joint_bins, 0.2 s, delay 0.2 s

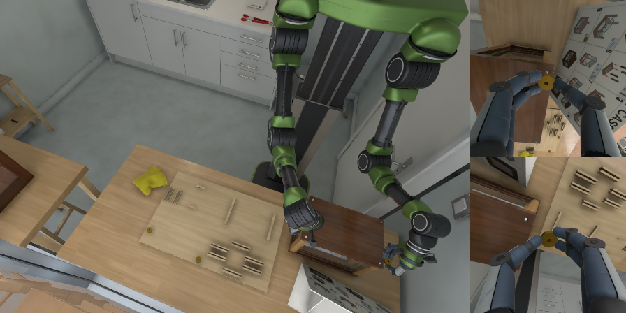R joints -21 41 68 42 -111 101, 612 50 1120, -6 -4 -100, 45 -89 1, 17, tips 0 -17 145, 12 17 146, -12 17 146. L joints 20 20 100 11 -82 165, 604 392 1106, 0 0 -100, 100 6 0, 17, tips 0 17 145, 12 -17 146, -12 -16 146. Torso joints 786. Base. Camera 983 -137 2038, -53 -14 -83, -34 94 6

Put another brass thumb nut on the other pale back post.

127 126 123 126 134 123 3 128 127 129 128 127 128 128 128 128 128 128 128 128 128 128 4 128 128 128 128 128 128 128 128 128 128 128 128 128
